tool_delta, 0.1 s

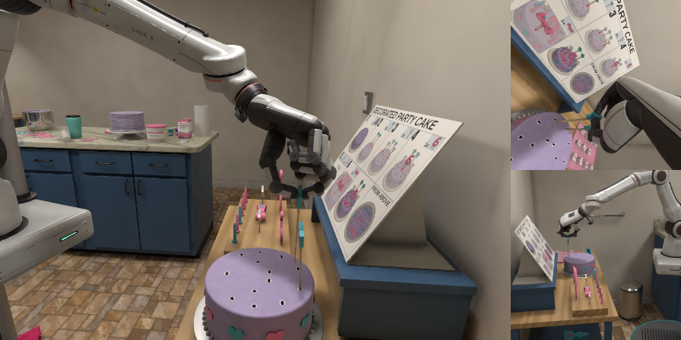R 84 197 487, 4 88 -47, 99 -8 -8, 0, tips 24 53 154, 26 78 157, 9 62 100, -14 57 89, -30 57 80. Camera 1306, 1 28 96, 100 -2 0

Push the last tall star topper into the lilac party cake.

R499499504500500500501t501502499i500498499m500500500r500500500l501500500
